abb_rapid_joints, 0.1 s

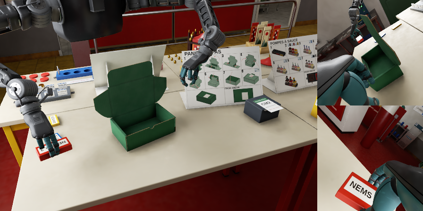R joints 47 87 -75 112 45 -36 51, 478 -434 917, 0 0 -100, 100 -3 0, 53, tips 16 13 124, 23 81 125, 6 80 125, -10 41 59. L joints 97 45 -118 83 -37 55 95, 545 182 996, 0 -7 -100, 12 99 -7, 30, tips 15 -24 125, 24 -69 125, 6 -69 125, -10 -40 66. Torso joints 422. Base. Camera 1238 -548 1474, -67 53 -51, 63 77 -3
T_ROB_R: MoveAbsJ [47.1,86.5,-75.4,112.3,44.9,-36.2,51.2], vmax, fine, tool0;
T_ROB_R: g_MoveTo 52.9;
T_ROB_R: Set_thumb [15.5,12.6,124.4];
T_ROB_R: Set_index [23.5,80.6,125.3];
T_ROB_R: Set_middle [6.0,80.4,125.3];
T_ROB_R: Set_ring [-9.9,40.5,59.5];
T_ROB_L: MoveAbsJ [97.4,45.3,-118.5,83.2,-36.6,54.9,95.2], vmax, fine, tool0;
T_ROB_L: g_MoveTo 30.4;
T_ROB_L: Set_thumb [14.7,-23.9,124.9];
T_ROB_L: Set_index [23.9,-69.2,125.1];
T_ROB_L: Set_middle [6.1,-69.5,125.2];
T_ROB_L: Set_ring [-9.7,-40.0,66.0];
Set_torso [421.7];
Set_base [0.0,0.0,0.0];

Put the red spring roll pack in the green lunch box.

T_ROB_R: MoveAbsJ [48.6,85.5,-74.7,112.0,59.3,-32.4,27.2], vmax, fine, tool0;
T_ROB_R: g_MoveTo 38.4;
T_ROB_R: Set_thumb [16.3,30.4,122.1];
T_ROB_R: Set_index [22.9,71.3,124.5];
T_ROB_R: Set_middle [5.5,70.6,123.4];
T_ROB_R: Set_ring [-9.9,41.0,57.8];
T_ROB_L: g_MoveTo 30.5;
T_ROB_L: Set_thumb [15.0,-24.8,124.4];
T_ROB_L: Set_index [23.8,-69.9,125.6];
T_ROB_L: Set_middle [6.1,-69.1,125.4];
T_ROB_L: Set_ring [-9.7,-40.0,66.6];
Set_base [0.1,0.1,0.0];
